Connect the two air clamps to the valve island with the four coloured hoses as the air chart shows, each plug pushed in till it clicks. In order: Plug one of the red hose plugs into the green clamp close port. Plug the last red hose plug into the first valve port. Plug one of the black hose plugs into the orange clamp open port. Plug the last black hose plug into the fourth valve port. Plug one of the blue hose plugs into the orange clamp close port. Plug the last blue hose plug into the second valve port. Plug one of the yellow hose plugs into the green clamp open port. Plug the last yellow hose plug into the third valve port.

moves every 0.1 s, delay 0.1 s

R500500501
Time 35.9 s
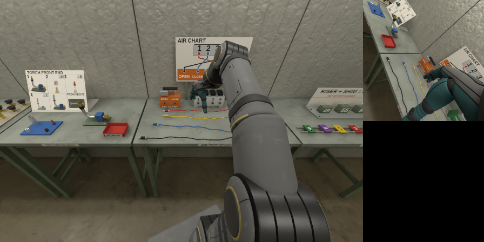C540 R517575362500600500459500591081t513490603i518589604m503589605e528551265 E476540

B503499498
B510495492
B520489484
B530482476
B539477468
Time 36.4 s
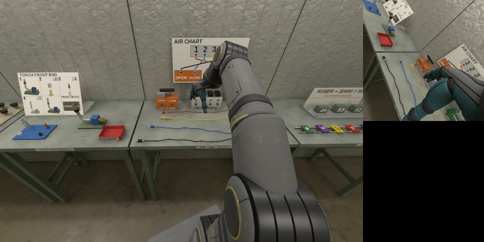C540 R517575363500600500459500591081t513490603i518589604m503589605e528551264 E476540

B547473462
B553469457
B558466453
B560464450
B561463450
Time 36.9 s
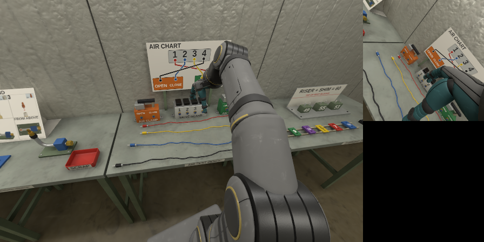C540 R517575362500600500459500591081t513490603i518589604m503589605e528551261 E476540

B560464451
B558466453
B553469456
B547473461
B539477468
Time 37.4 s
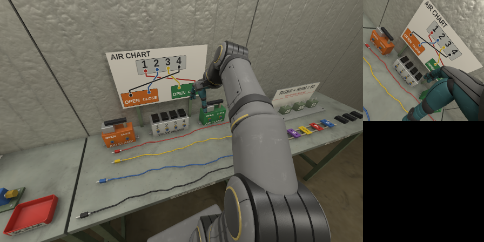C540 R517575362500600500459500591081t513490603i518589604m503589605e528551264 E476540

B530483476
B520489484
B510495492
hold
hold
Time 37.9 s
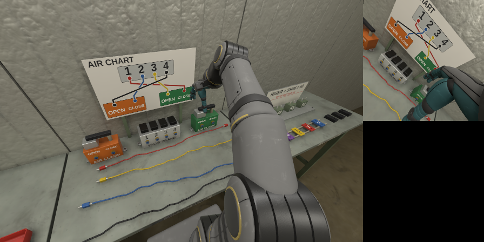C540 R517575362500600500459500591081t513490603i518589604m503589605e528551265 E476540

hold
hold
E501501
E514513
E540538
E569565
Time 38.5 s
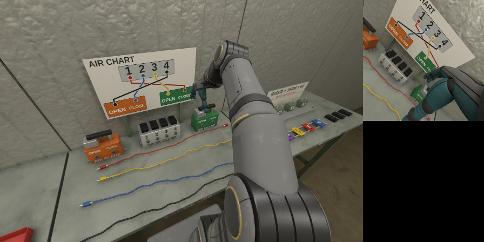C541 R520574362500600500461500592081t513490603i518589604m503589605e529551265 E478541

E587581
E582576
E557553
hold
hold
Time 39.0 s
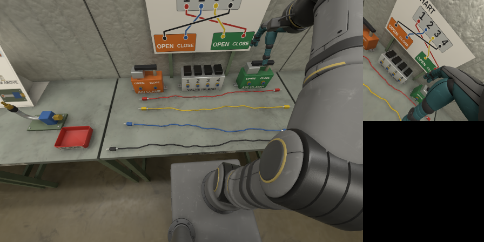C561 R567567351500600500497500600081t513490603i518589604m503589605e541544257 E499561

hold
hold
hold
hold
R511509506496500499500t500502501i500498501m500497500
R522518512493500498500t500508501i500492501m500492500
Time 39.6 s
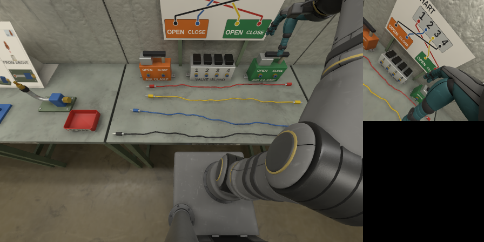C562 R571567350500600499500501600081t513490603i518589604m503589605e541543257 E500562

R532527518489500497500t500511501i500489501m500488500
R537531521488500496500t500512500i500488500m500488500
R543536523487500495500t500512500i500489500m500488500
R548541524487500495500t500512500i500489500m500488500
R552544525487500495500t500514500i500488500m500488500
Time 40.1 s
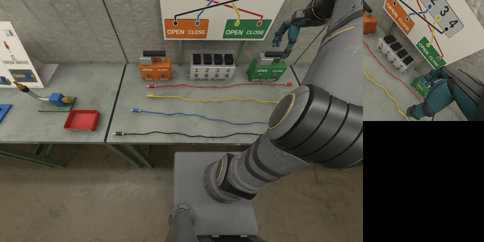C562 R587580358506598482500518598052t513507605i518571606m503571605e548544274 E500562

R553545525489500495500t500512500i500489500m500489500
R553545524490500495500t500509499i500495499m500497499
R553546522493500495500t500499500i500498500m500499500
R553546520495500496500t500499500i500499500m500499500
R553546518499499496500t501512497i500490498m500494499
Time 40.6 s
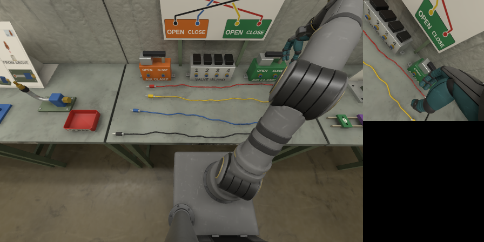C562 R609599367512594468502532595034t513516604i518562605m503563605e559554295 E500562

R555546515503498496500t500501500i500498500m500498500
R555546513507498497500t500506499i500496499m500498499
R555545510512498497500t499496501i500504501m500500501
R555545508516498498500t500497501
R555545507519497498500m500500501
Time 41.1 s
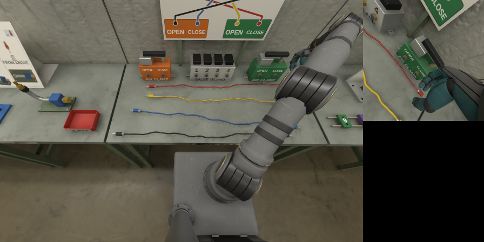C562 R631619372516596478500522597026t513521604i518559605m503560605e572566301 E500562

R552545509519497499500
R540543520516498499500
R526539531512498499500
R512532537508499499500
R505525535
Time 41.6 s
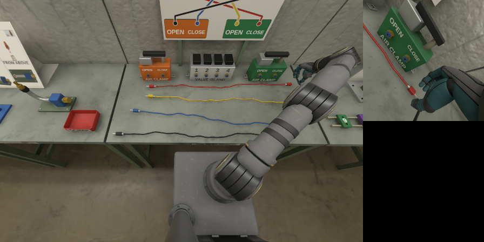C562 R647637382517599498497503600028t513519605i518560605m503560605e585582304 E500562

R501515524503500499500
hold
hold
hold
hold
hold
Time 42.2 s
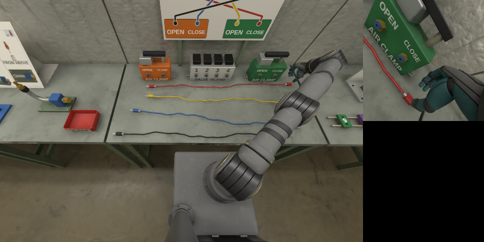C562 R647641388518598500497500600028t513519605i518560605m503560605e586591307 E500562

R502509501
R504518502
R505526502
R505525502
R504522501
R503518500
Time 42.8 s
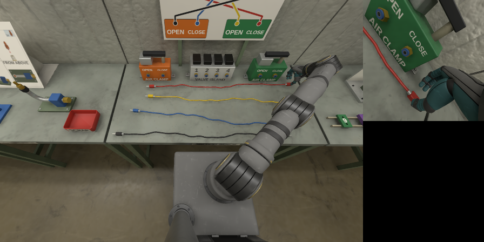C562 R649648388518598500497500600028t513519605i518560605m503560605e588599308 E500562

R502512500
hold
hold
hold
Rt500504500i500498500m500497500
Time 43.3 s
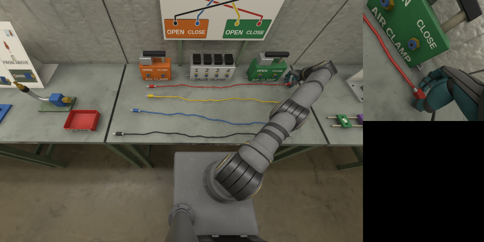C562 R649652388518598501496500600028t513519605i518560605m503560605e589602308 E500562

Rt500506500i500492500m500494500
Ri500490500
Rt500505500i500495500m500494500
Rt500504500i500495500m500494500
Rt500504500i500497500
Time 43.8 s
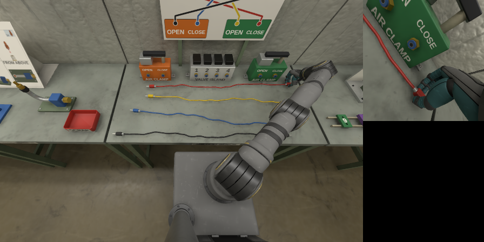C562 R650652388518598501497500600014t513525605i518552605m503552606e589602308 E500562

Rt500506499i500495499m500498499
Rt502519493i499488495m500494497
R500500498500499500500t503528487i499482492m500491495
R500491492499497500500t502523490i499486494m500492496
R500480483498495498500t502521491i500485494
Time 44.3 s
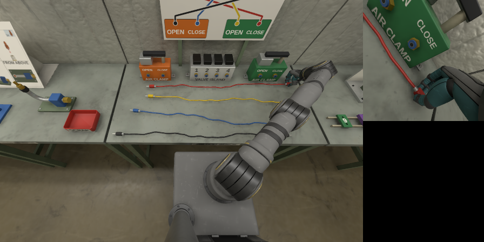C562 R649652388518598501495500600009t513529604i517550605m503550605e589600307 E500562

R499468475497493497500t501514495i500489496m501494498
R497462469495490495500t501513496i500490497
R494464472494487494500t501514495
R491470477492484493500t501515494i499489496
R488479486491482492500
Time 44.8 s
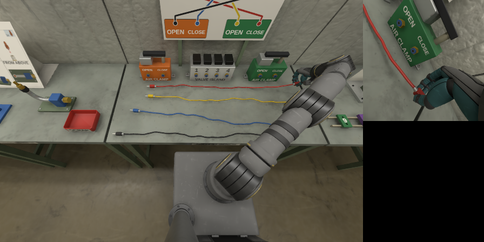C562 R649638377525597498481507598010t513528604i518550605m504550605e586581302 E500562

R486486492490480491500
R485491495490480491500
R485492496490480491500t500512496i499492497m500496498
R485493497491480491500
R485493497491480491500t501513496m500495498
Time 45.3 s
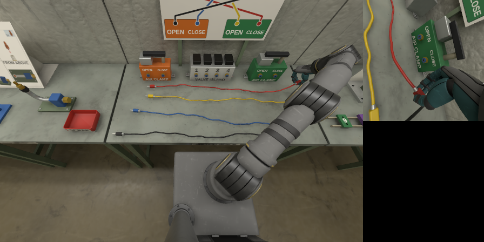C562 R643634374539592494456524587010t513527604i518550605m504550605e583576302 E500562

R485494497490480490500i500491497
R485494498490480490500t501514496
R485496498490480491500
R485496499491480491500i499491497
R485498499491480491500
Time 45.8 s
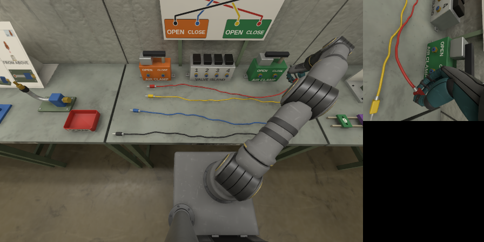C562 R638632373553585495438542566010t513527604i518550605m503550605e578572303 E500562

R485498500491480491500t501513496i499492497m500496498
R485500500490480491500t501512496
R485500501490480491500
R485501501490480490500t500511497
R485502502491480490500
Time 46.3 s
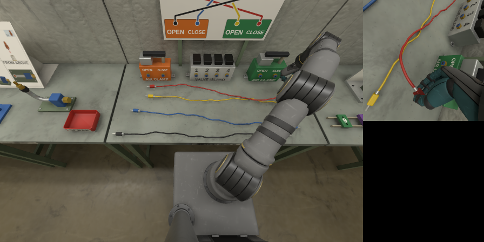C562 R631631373566575503429560537010t513527604i518550605m503550605e573569304 E500562

R485502502491480491500
R485503502491481491500
R487506503491482492500
R490511505492483492500
R494519508493486493500
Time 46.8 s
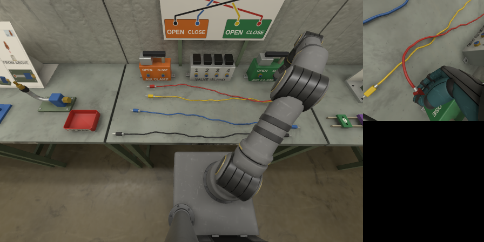C562 R626633375572568512431571512010t513527605i518550605m503550605e569567305 E500562

R496525510494488494500
R499524509496492496500
R499519508497494498500
R500511504499497499500
hold
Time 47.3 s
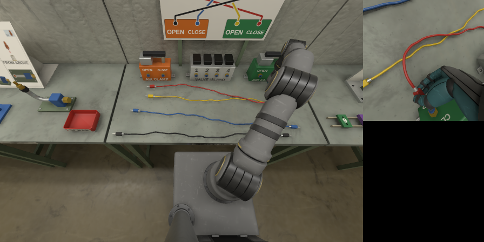C562 R626642378574565517434575499010t513527605i518550605m503550605e569571309 E500562

Ri500493498m500497499
hold
hold
hold
R500500504499500500500
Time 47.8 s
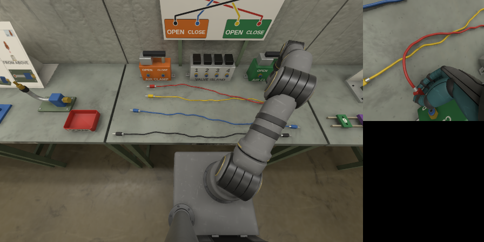C562 R626642378574565517434576499010t513527605i518550605m503550605e569571309 E500562

R501500507498499500500t500510497i499493498
R501500509t500509497
R501500509
R500500508i499494498
R500500507m501497499
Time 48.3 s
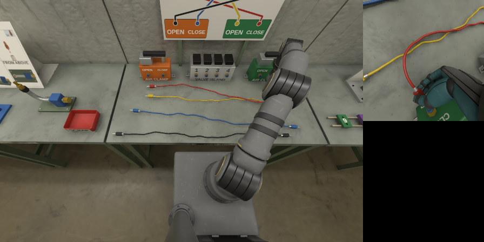C562 R626642381574565516434575497011t513527604i518550606m503550605e569575312 E500562

R500500505
R500499504t500510497i500493497
R500499503m500497499
R500500503
R500500504t500512496i500492497
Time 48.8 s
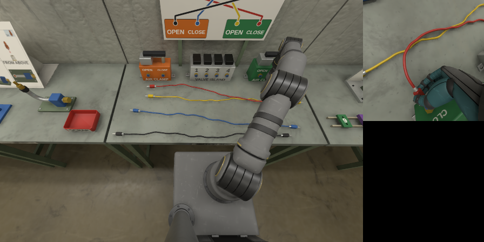C562 R626642383574565517434575497011t513527604i518550605m504550605e570577313 E500562

R500499505t501513496m500496498
Ri499491497
Ri499491497
R500500501t501515495i499490496m500495498
Rt501517494i500488496m500494498
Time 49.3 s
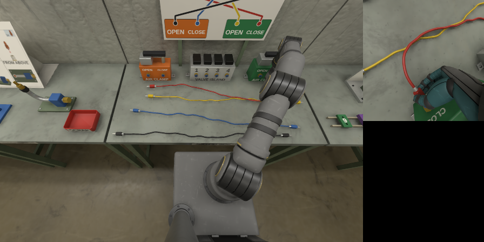C562 R626642384574565517434575497010t513528604i517550605m504551605e570578313 E500562

Rt501518493i500487495
hold
R500500502t503527488i498481492m500490496
R500500503t504534482i498476488m501487494
R500500505t504535481
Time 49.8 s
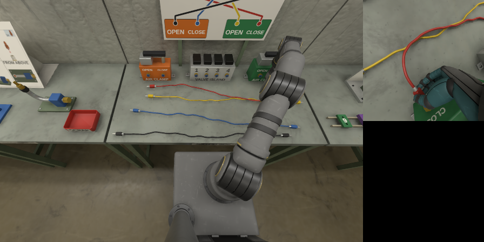C562 R626642385574565516434575497009t514528604i519549605m504550605e570578314 E500562

R500500505t504536480i496476488
R500499506i498476487
R500499505
R500499505
R500500506
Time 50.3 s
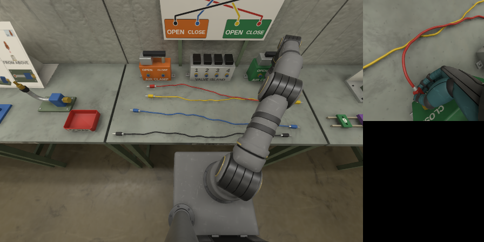C562 R626642386574565516434575497009t514529604i518549605m505550605e570581315 E500562

R500500506
R500500507
R500500507
R500500508
R500500507
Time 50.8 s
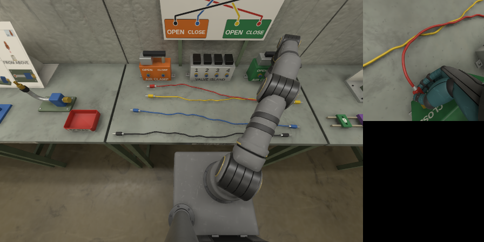C562 R626642387574565516434575497008t515529604i519550605m505550605e570583316 E500562

R500499507
hold
hold
R500500505
R500500502
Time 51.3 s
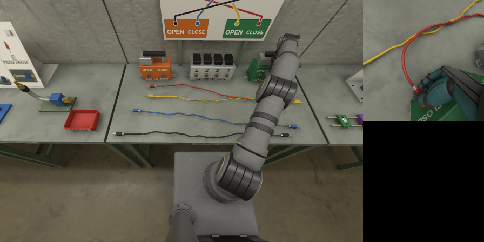C562 R626642388574565516434575497008t515529604i519550605m505550605e571585317 E500562

R500500499
R500500497
R500500496
hold
Rt502529486i498479490m499489495
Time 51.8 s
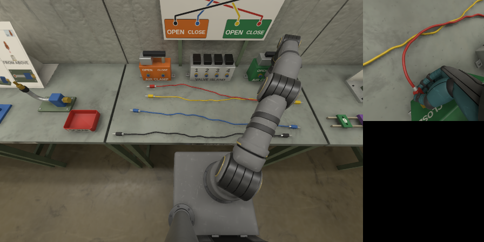C562 R626642387574565517435576497009t513529604i518550605m505550605e570581315 E500562

hold
Rt503532483i498477488m499488494
Rt504535480i498475487m500487493
Rt503528487i499481491m500490495
Rt501510497i499493498m500497499
Rt500499500i500501500m500501500
Rt500499500i501501500m501501500
Rt501499500i501502500m501502500
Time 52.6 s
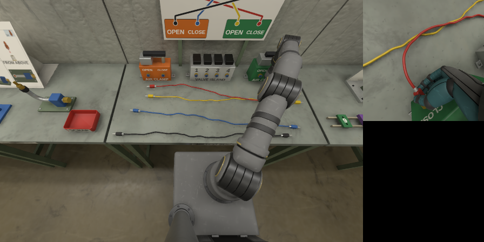C562 R626642386574565517434575497013t512526605i517551606m504551606e570581315 E500562

Rt501498500i500502500m500502500
Rt501495500i500506500m500506500
Rt500491500i500508500m500508500
Rt500494500
Rt500497500
hold
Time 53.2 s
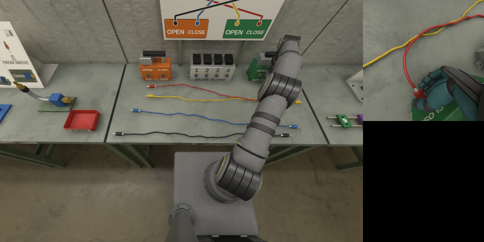C562 R626642386574565517434575497029t513518605i518560606m504560606e570581315 E500562

hold
R499498499
R492491495500501500500
R484483488501502500500
R480476474502507501500
R479473461503512502500
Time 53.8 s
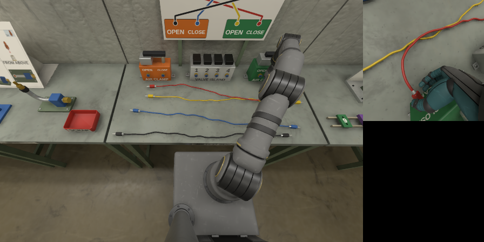C562 R621637381575565515434575501029t513518605i518560606m504560606e567573311 E500562

R469477461504517503500
R454484470505519503500
R440491483505520503500
R433495492505519503500
R431497497505519503500e467484489
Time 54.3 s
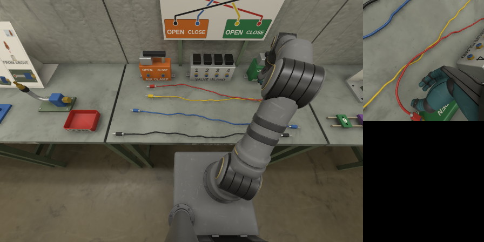C562 R603631371574567501435572522029t513518605i518560606m504560606e556556300 E500562

R431498499505519503500
R430498500505518503500
R431498500505518503500
R431498499505518504500
R431498499506518505500
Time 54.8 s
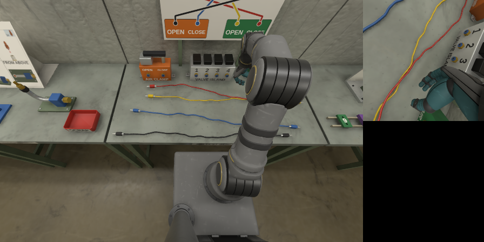C562 R574630370570570487441567544029t513518605i518560606m504560606e544552295 E500562

R431498499506518506500
R431498500507518506500
R431498500508518507500
R432498500509517508500
R432498500510517509500
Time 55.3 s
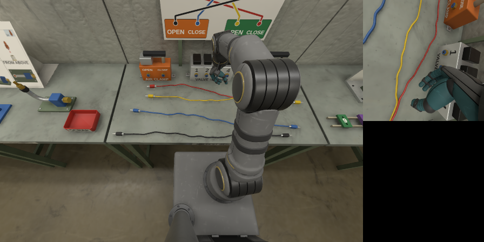C562 R544630369559578478449557565029t513518605i518560606m504560606e537550292 E500562

R433499500511517510500
R432499500512517511500
R433498500512517512500
R434498500513516512500
R435498500513516513500
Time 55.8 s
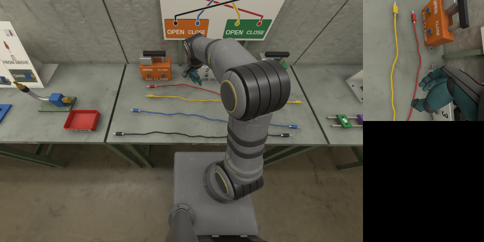C562 R515630369541589480461537584029t513518605i518560606m504560606e531549289 E500562

R436499500514515513500
R437499500514515513500
R438499500514515513500
R438499500514515513500
R439500500515515513500
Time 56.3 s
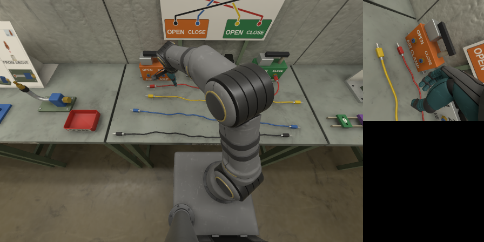C562 R488630370521597492476514596029t513518605i518560606m504560606e524550287 E500562

R440501500515514513500
R445506500515514513500
R453513499514513512500
R466521499512511511500
R480525499509509508500
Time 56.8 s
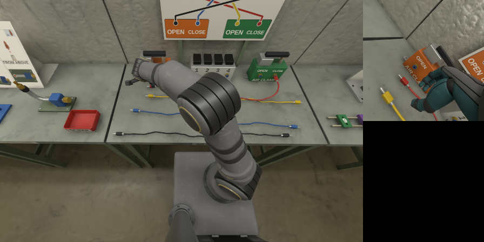C562 R465633370505599509495491599029t513518605i518560606m504560606e511555284 E500562

R491519500505506506500
R497510500503503503500
hold
hold
hold
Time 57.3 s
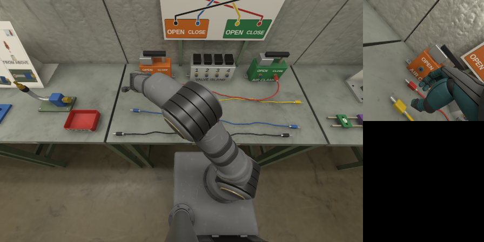C562 R462638370500599514501486599029t513518605i518560606m504560606e507557283 E500562

hold
hold
R503500501
R503500502
hold
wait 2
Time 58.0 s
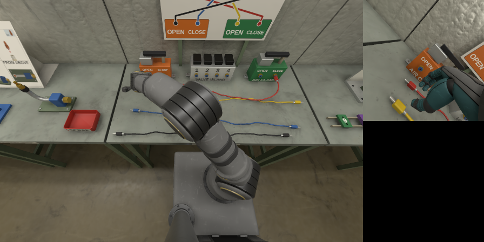C562 R463639370500599514501486599029t513518605i518560606m504560606e507557283 E500562

Rt500507500i500507500m499494500
Rt501521498i500520500m500485496
Rt504530490i500515500m500482492
Rt506534482i500510500m501483491
Rt507531478i500506500m500485489
Rt506524476m500486488
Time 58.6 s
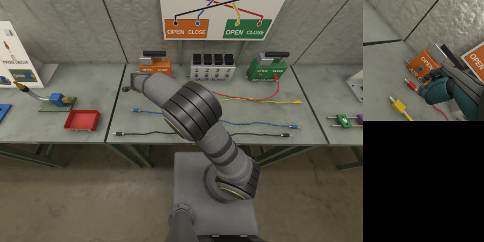C562 R463639370500599514501486599000t518555590i518578606m504538596e507557283 E500562

Rt504515483i500505500m500487487
Ri500505499m501489486
Ri500506499m501492488
Ri500505499m500496490
Rm500499492
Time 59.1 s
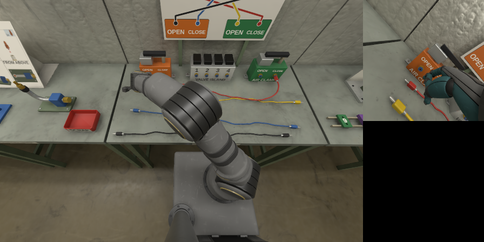C562 R463639370500599514501486599000t522568576i518589604m505522577e507557283 E500562

Rm500500494
Rm500501494
Rm500501494
R501504502m500502494
R501514506m500502495
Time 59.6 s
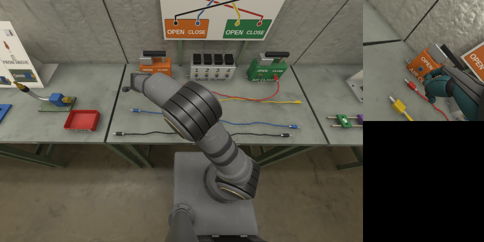C562 R463639370500599514501486599000t522568577i518589604m505524567e507557283 E500562

R501523510m500503495
R501529512m500503495
R501529511m500503495
R501527508m500503495
R500521501m500504496
